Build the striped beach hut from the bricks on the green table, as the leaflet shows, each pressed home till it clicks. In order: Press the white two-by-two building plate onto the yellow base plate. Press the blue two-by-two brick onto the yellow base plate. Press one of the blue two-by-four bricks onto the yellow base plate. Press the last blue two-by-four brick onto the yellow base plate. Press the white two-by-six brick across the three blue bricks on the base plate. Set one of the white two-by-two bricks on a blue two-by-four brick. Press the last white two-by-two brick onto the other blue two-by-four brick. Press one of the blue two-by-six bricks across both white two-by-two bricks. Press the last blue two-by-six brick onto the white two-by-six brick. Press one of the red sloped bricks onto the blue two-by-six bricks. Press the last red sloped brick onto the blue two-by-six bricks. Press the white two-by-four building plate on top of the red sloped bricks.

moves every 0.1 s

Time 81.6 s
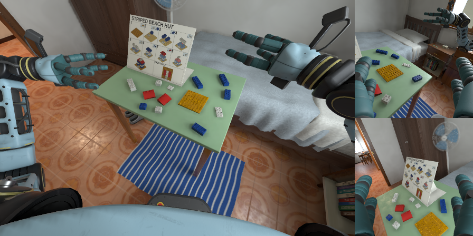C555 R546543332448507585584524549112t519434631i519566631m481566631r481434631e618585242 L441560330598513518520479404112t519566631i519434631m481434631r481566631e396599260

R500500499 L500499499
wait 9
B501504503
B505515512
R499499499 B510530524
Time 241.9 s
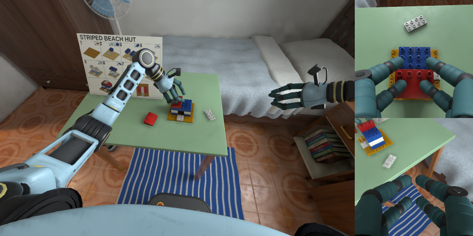C555 R592592335447567552569500572004t519490631i519510631m481511631r481489631e614592241 L502612355560580493486501401030t519524631i519478631m481481628r481517628e433593296

L503513499m500488505r500515506
L501504500m500487505r500517506
L499494500m500486505r500518505
L499488500m500485504r500520505
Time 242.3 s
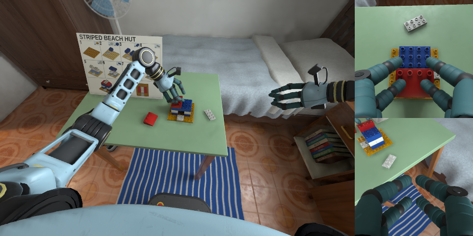C555 R592592335447567552569500572004t519490631i519510631m481511631r481489631e614592240 L501611354559580493486501401031t519524631i519477631m481480630r481518630e433592296

L499484499m500488503r500516503
L499486497m500499500r500501500
Lm500506498r500492498
Lm500508497r500490497
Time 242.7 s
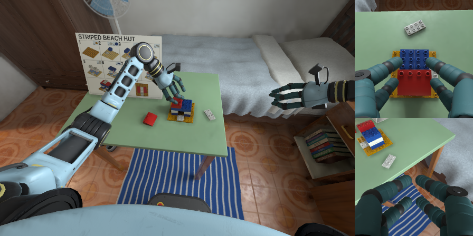C555 R592591334447567552569500572004t519490631i519510631m481511631r481489631e614592239 L501607353560580492486500401031t519524631i519477631m481468634r481534634e433591296

hold
Lr500496499
R498499498t500494500i500506500m500506500r500494500 L498499499
R494498496t500482500i500518500m500518500r500482500 L496495500500499500500m500501500
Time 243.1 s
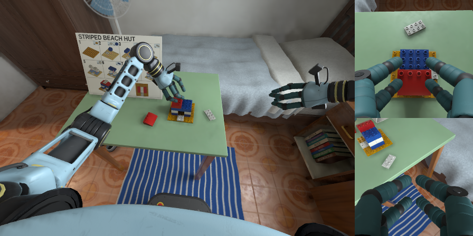C555 R592591334447567552569500572007t519488631i519511631m481511631r481489631e614592239 L501607353560579492486500401031t519524631i519477631m481475631r481525631e433591296

R487497494500499500500t500474500i500529500m500529500r500471500 L492489501500496499500
R475495489501497500500t500467500i500534500m500534500r500466500 L485479502500492496500
R463493484501496501500r500475499 L477470502500488494500
R451491479501495501500 L469460503500484492500
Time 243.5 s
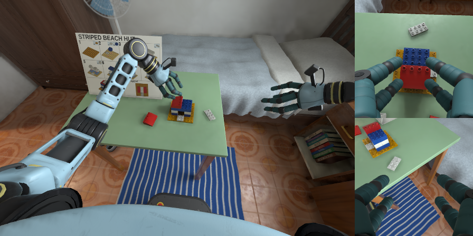C555 R585590331445567551568499574073t519454632i519544632m481544632r481456632e613593237 L497601354563577497494500400031t519524631i519477631m481476631r481524631e429591295

R443491478501494502500 L464453503500481492500
R438493479501493502500 L462450504500480491500
R435495481501492502500 L462450504501480491500
R434498484501492502500i500501500 L465454503501481491500
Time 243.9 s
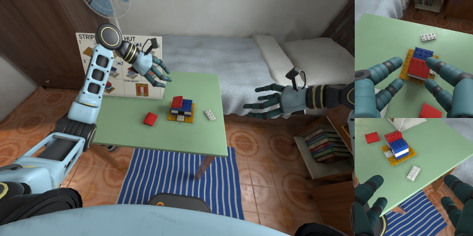C555 R568588325442565548563499577083t519450631i519549631m481550631r481451631e611596237 L487587356569572510514500401031t519524631i519477631m481476631r481524631e422591293

R433500486501492502500 L469459502502483492500
R433503489501492503500 L477469501501488494500
R433505492502492503500 L485479501501492496500
R434509496502493503500 L493489500
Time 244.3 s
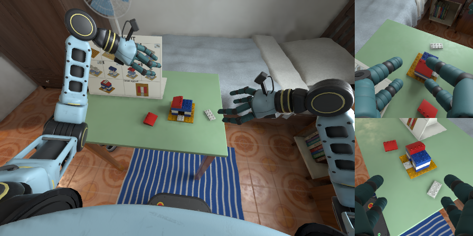C555 R545588321436564544556500583083t519450631i519550631m481550631r481450631e607599243 L477573357572565525533500406031t519524631i519477631m481476631r481524631e417590292

R434511499502493502500 L497495500
R434514502501493502500e467516528
R435516505501492502500
R436519508501492503500
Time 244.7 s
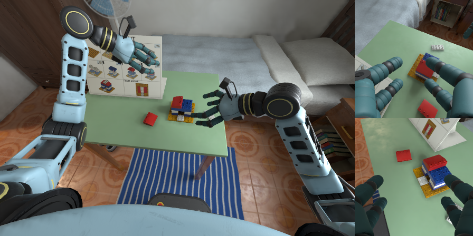C555 R519593321431561538548500588084t519450631i519550631m481550631r481450631e597604252 L476571357572564527535500406031t519524631i519477631m481476631r481524631e417590292

R437521511501493502500
R438523513501493502500
R440525516502494502500
R442527518502494502500
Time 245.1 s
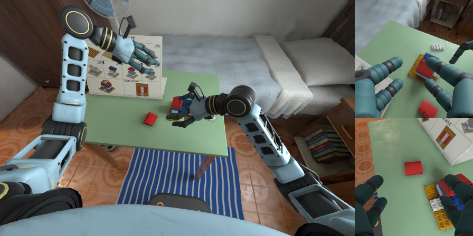C555 R498601325426560532540500591084t519450631i519550631m481550631r481450631e584607260 L476571357572564526535500406031t519524631i519477631m481476631r481524631e417590292

R443528520502494502500
R445530522501494502500
R447531524501494502500
R453530523501495502500
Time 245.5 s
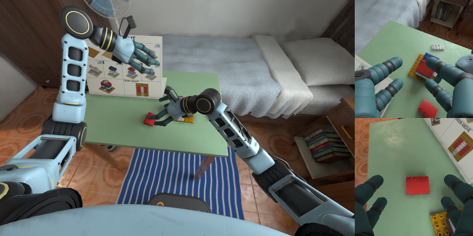C555 R478611333423557527533501594084t519450631i519550631m481550631r481450631e570608266 L476571357572564526535500406031t519524631i519477631m481476631r481524631e417590292

R459527521502496501500
R470521516
R480515511501499500500
hold
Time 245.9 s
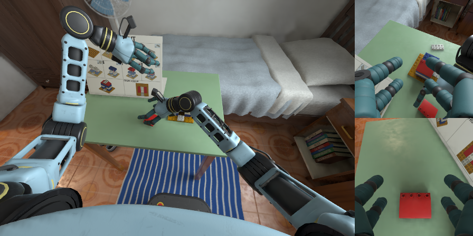C555 R466619339421556524529500596084t519450631i519550631m481550631r481450631e560605270 L476571357572564526535500406031t519524631i519477631m481476631r481524631e417590291

R497503502
R500501500501500500500
hold
hold
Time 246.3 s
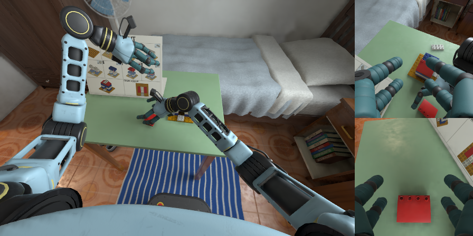C555 R465620340421556524529500596084t519450631i519550631m481550631r481450631e559605270 L476571357572564526535500406031t519524631i519477631m481476631r481524631e417590291

R501499499
hold
hold
L502498498
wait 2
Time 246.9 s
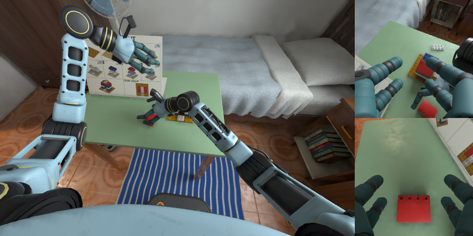C555 R465620340421556524529500596084t519450631i519550631m481550631r481450631e559605270 L476571357572564526535500406031t519524631i519477631m481476631r481524631e417590292

hold
L501500499
hold
R500501499
R499505500 L501499499
R498511500500501501500
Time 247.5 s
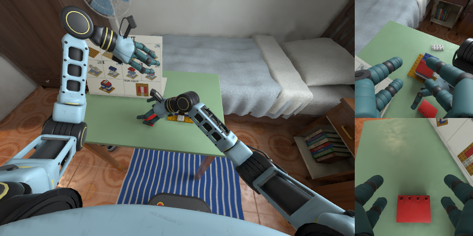C555 R465620340421556524529500596084t519450631i519550631m481550631r481450631e559605270 L476571357572564526535500406031t519524631i519477631m481476631r481524631e417590292

R498517500
R498520500
R499519500
R500516499
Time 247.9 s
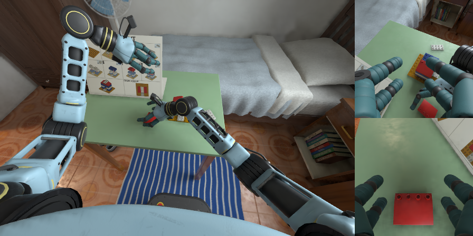C555 R464627340421556525530500595084t519450631i519550631m481550631r481450631e558606269 L476571357572564526535500406031t519524631i519477631m481476631r481524631e417590292

R500510499
R500506498
hold
R501500499
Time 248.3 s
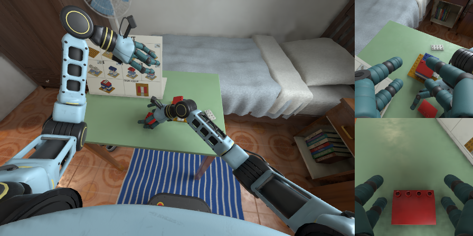C555 R464630340421556525530500595084t519450631i519550631m481550631r481450631e557607268 L476571357572564526535500406031t519524631i519477631m481476631r481524631e417590292

hold
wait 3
R502499499
hold
hold
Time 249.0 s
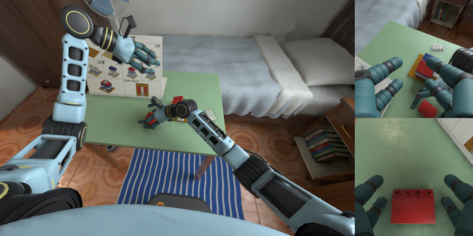C555 R464630340421556525530500595084t519450631i519550631m481550631r481450631e557607268 L476571357572564526535500406031t519524631i519477631m481476631r481524631e417590292

hold
Rt500505500i500494500m500495500r500506500
Rt500511500i500488500m500489500r500513500
Rt500511500m500489500r500512500
Rt500502500i500496500m500496500r500505500
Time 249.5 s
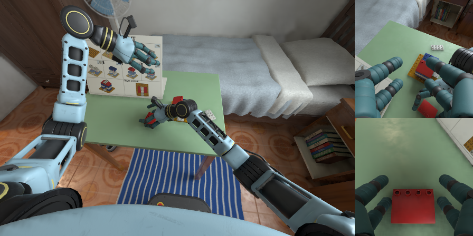C555 R464630340421556525530500595066t519459631i519541631m481542631r481460631e557607268 L476571357572564526535500406031t519524631i519477631m481476631r481524631e417590292

Rt500510499i500484498m500484498r500516498
Rt500503500i500495500m500495500r500506500
Rt500512499i500483498m500482498r500518498
Rt500498500i500505500m500498500r500500501
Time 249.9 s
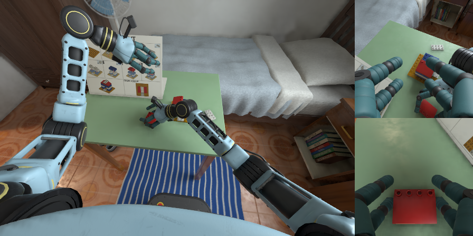C555 R464630340421556525530500595049t519466631i519531631m481539631r481463631e557607268 L476571357572564526535500406031t519524631i519477631m481476631r481524631e417590292

R500498499
R501495499
R502490499m500497500r500501500
R506480500r500502499
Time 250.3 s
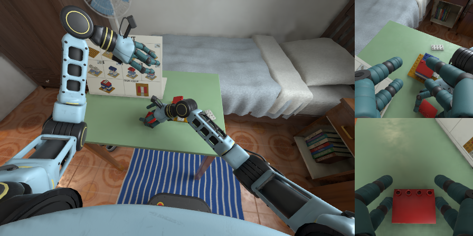C555 R464629340421556525530500595057t519463631i519536631m481539631r481461632e558607268 L476571357572564526535500406031t519524631i519477631m481476631r481524631e417590292

R511470502500499500500r500503499
R521458504500498500500m500497499
R530451507499497500500
R539449509499496500500m500496499
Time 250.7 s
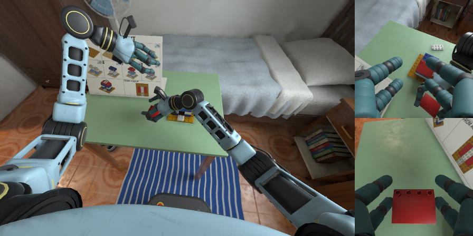C555 R470616341421556524529500596058t519463631i519537631m481538631r481461631e562605271 L476571357572564526535500406031t519524631i519477631m481476631r481524631e417590292

R545451511500495501500m500496500r500504499
R552458512500494501500
R557466513500494500500r500505500
R561478514500494500500m500495500
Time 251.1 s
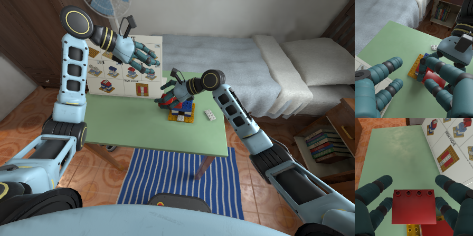C555 R487601346419556519523500597058t519463631i519537631m481538631r481462630e570599275 L476571357572564526535500406031t519524631i519477631m481476631r481524631e417590292

R562492514500494500500
R557508513500494500500r500505500
R548519511500495500500
R534526507500496500500m500495500r500506500
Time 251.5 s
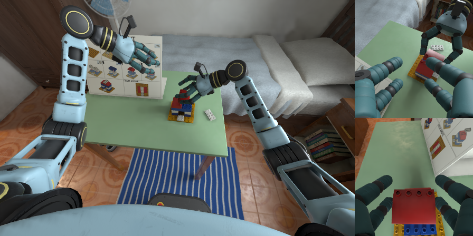C555 R504601350418556514517500599058t519463631i519537631m481538631r481462631e578597275 L476571357572564526535500406031t519524631i519477631m481476631r481524631e417590292

R521527504
R510522501
R504515500m500494500r500506500
R501508499
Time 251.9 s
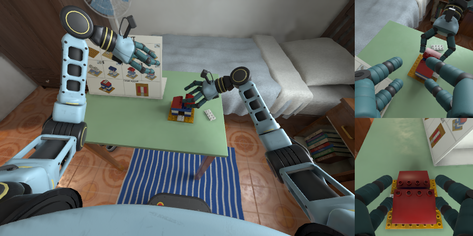C555 R512610352418555512514500599058t519463631i519537631m481538631r481462631e579598274 L476571357572564526535500406031t519524631i519477631m481476631r481524631e417590291

Rm500493500
Rr500507500
hold
Rm500493500
hold
R497500499500499500500
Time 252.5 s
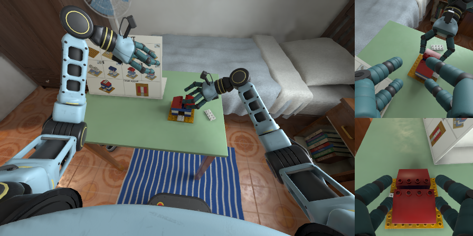C555 R512611352418556512514500599058t519463631i519537631m481538631r481462631e579598274 L476571357572564526535500406031t519524631i519477631m481476631r481524631e417590292

R494501499
R492502500
R492502500500499500500m500492499r500508499
R494502500
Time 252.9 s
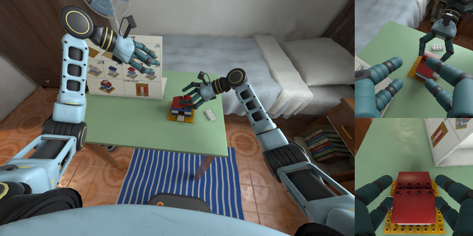C555 R509612352418556510513501599058t519463631i519537631m481538631r481462631e577598275 L476571357572564526535500406031t519524631i519477631m481476631r481524631e417590291

R497502499
R500503499
R501503499
R501503499m500491499
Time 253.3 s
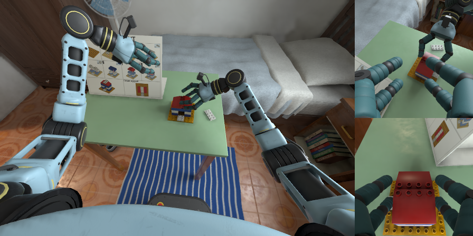C555 R509613352418556510513500599058t519463631i519537631m481538631r481462631e577598275 L476571357572564526535500406031t519524631i519477631m481476631r481524631e417590292

R500502499
Rr500509499
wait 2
Rt500492500i500508500m500501500r500499500
Rm500502500r500498500
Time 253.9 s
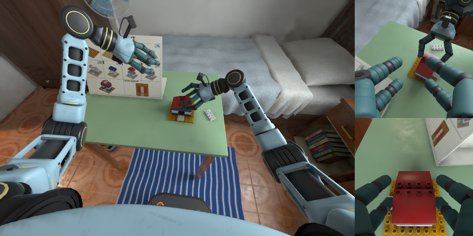C555 R509613352418556510513500599065t519459631i519540631m481539631r481461631e577598275 L476571357572564526535500406031t519524631i519477631m481476631r481524631e417590292

Rt500493500m500503500r500497500
Rm500504500r500496500
Rm500505500r500495500
Rm500505500r500495500
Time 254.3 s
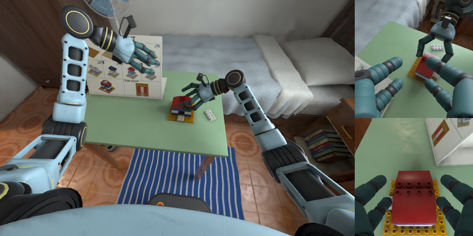C555 R508613352418556510513501599074t519455631i519545631m481542631r481458631e577598274 L476571357572564526535500406031t519524631i519477631m481476631r481524631e417590291

hold
hold
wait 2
R500493499
R500485499
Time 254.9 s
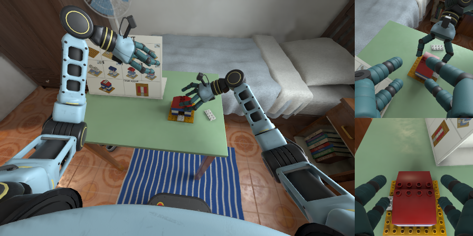C555 R508613352418556510513501599074t519454631i519545631m481545631r481455631e577598275 L476571357572564526535500406031t519524631i519477631m481476631r481524631e417590291

R501480499
R501480499
R501485498
hold
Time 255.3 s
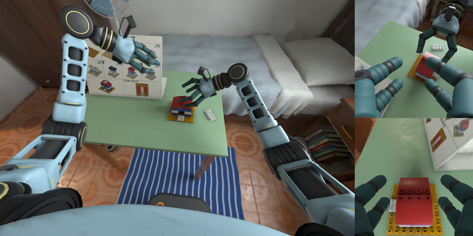C555 R509606352418556510513500599074t519454631i519545631m481545631r481455631e577596276 L476571357572564526535500406031t519524631i519477631m481476631r481524631e417590292

R500497499
hold
hold
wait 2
R500500499500500497500t500512500i500487500m500488500r500512500
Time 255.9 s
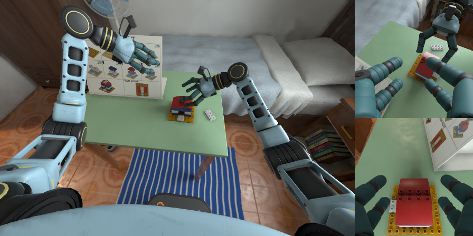C555 R508606352418556510513500599074t519454631i519545631m481545631r481455631e577596276 L476571357572564526535500406031t519524631i519477631m481476631r481524631e417590291

R500500499500500493500
R500500499499500488500t500512500i500487500m500488500r500512500
R500499499498500485500t500512500i500488500m500488500r500512500
R499500500498500483500t500502500i500499500m500498500r500502500
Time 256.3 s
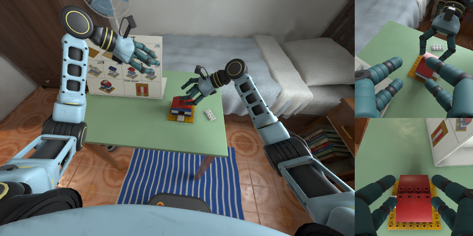C555 R508607352424565510513500599046t519469631i519531631m481532631r481468631e577593278 L476571357572564526535500406031t519524631i519477631m481476631r481524631e417590292

R499500500498500482500t500507498i500489498m500489498r500511498
R499500500498501484500t500505500i500496500m500495500r500505500
R500501499499501488500t500505500i500496500m500495500r500505500
R500506499499500493500t500506499i500492498m500491498r500509498e499492505
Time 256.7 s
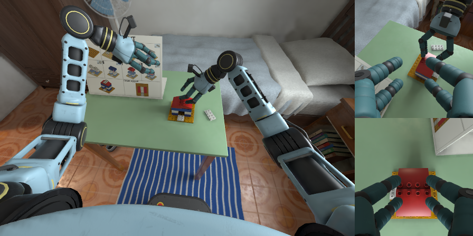C555 R508607352437577508513500599033t519475631i519525630m481525631r481475631e575588282 L476571357572564526535500406031t519524631i519477631m481476631r481524631e417590291

R500512499t500514496i500478493m500478493r500522493
R499518499t500499501i500501501m500501501r500499501
R498521499t500495502m500507502r500493502
R498518499
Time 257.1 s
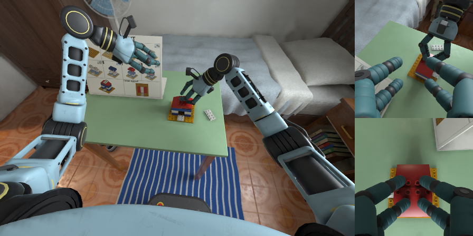C555 R508611353440580508513500599023t519479631i519518630m481513628r481487628e575588283 L476571357572564526535500406031t519524631i519477631m481476631r481524631e417590292

R498519499m500514504r500486504
R497518500m500515504r500483505
R495516501m500517505r500481506
Rm500519506r500479506
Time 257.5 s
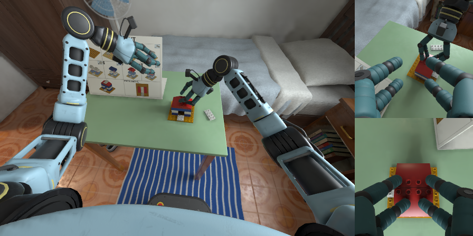C555 R508612354441580509513499599032t519476631i519524631m481514627r481487627e575589284 L476571358572564527535500406031t519524631i519477631m481476631r481524631e417590293

R497513500m500521506r500476506
R499504500m500524507r500474507 L499501502500499500500
R501493499m500526507r500472507
R500487499m500526506r500472506
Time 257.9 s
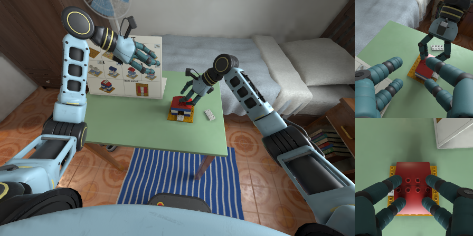C555 R508612353441581508513499599032t519476631i519524631m481519630r481480630e575588284 L476571358572564527535500406031t519524631i519477631m481476631r481524631e417590293

R499485499m500519502r500481502
R500486498m500498499r500502499
Rm500487498r500514498
R501497498m500485498r500516498
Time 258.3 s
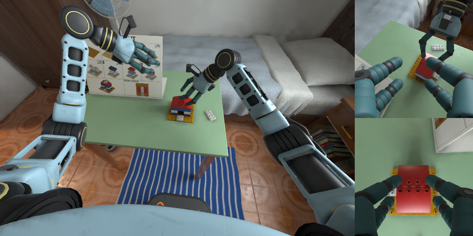C555 R508607352440580508513500599032t519476631i519524631m481534633r481464633e575587283 L476571357572564527536500407031t519524631i519477631m481476631r481524631e417590291

Rm500490498r500511498
Rr500506499
R500499499r500503499
R500495499
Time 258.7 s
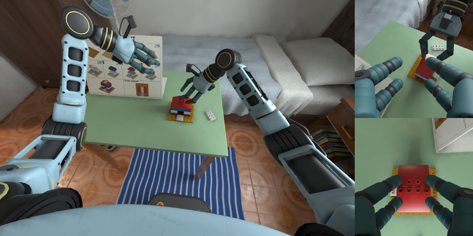C555 R508607352440580508513500599032t519476631i519524631m481525631r481475631e575587283 L476571357572564527536500407031t519524631i519477631m481476631r481524631e417590291

R500489499
R501481499
R501477499
R500477499
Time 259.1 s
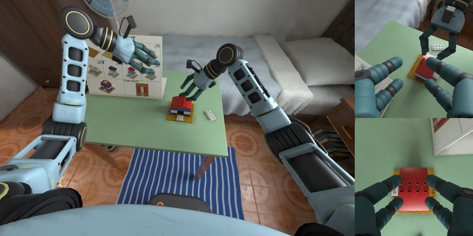C555 R508602352440580508513500599032t519476631i519524631m481525631r481476631e575585284 L476571357572564527536500407031t519524631i519477631m481476631r481524631e417590291

R500481499
R500488498
hold
hold
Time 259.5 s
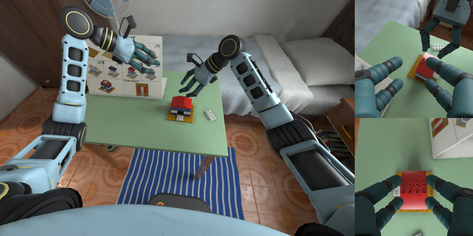C555 R508597352440580508513500599032t519476631i519524631m481525631r481476631e575583286 L476571357572564527536500407031t519524631i519477631m481476631r481524631e417590291

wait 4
R500500499
hold
hold
Rt500498501i500502501m500501501r500498501
Rt500488503i500512503m500512503r500488503
Rt500475503i500527503m500527503r500473503
Rt500466500i500535500m500535500r500465500
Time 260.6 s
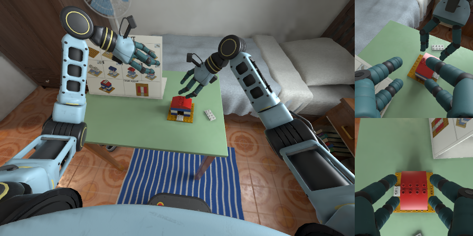C555 R508597352440580508513500599054t519464634i519535634m481535634r481465634e575583286 L476571357572564527536500407031t519524631i519477631m481476631r481524631e417590291

Rt500470497i500531497m500531497r500469497
Ri500520496
hold
Rr500496499
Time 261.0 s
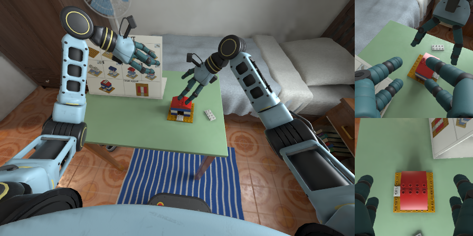C555 R508597352440580508513500599112t519435632i519564631m481564632r481436631e575583286 L476571357572564527536500407031t519524631i519477631m481476631r481524631e417590291

hold
R501500499500501500500t500511500i500488500m500489500r500512500
R503500498500503499500r500512500
R507501498500507499500t500510500i500489500m500489500r500511500
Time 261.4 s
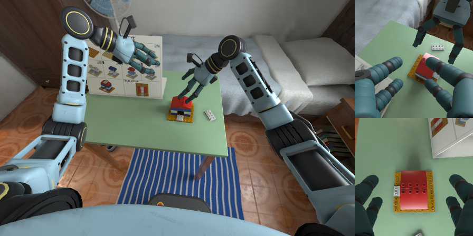C555 R509597352441580509515500599095t519444632i519556632m481556632r481444632e575583285 L476571357572564527536500407031t519524631i519477631m481476631r481524631e417590291

R511502498500511498500t500510499i500490499m500490499r500510499
R515504498500515498500t500510500i500489499m500490500r500511499
R518507497499518498500t500510496i500489494m500490496r500511494
R521509497499521497500t500511488i500487487m500489489r500513487
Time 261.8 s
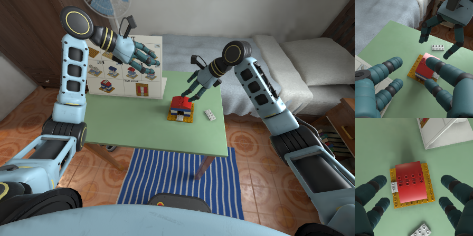C555 R514599352445581519533500595070t519457630i519543628m481545630r481457628e579586282 L476571357572564527535500406031t519524631i519477631m481476631r481524631e417590291

R521511497499522497500t500516482i500483482m500486484r500517482
R521513497499522497500t500514485m500485484
R521516497498521497500t500501500i500498499m500496499r500502499
R522519497498521497500t500506498i500490496m500488495r500510496
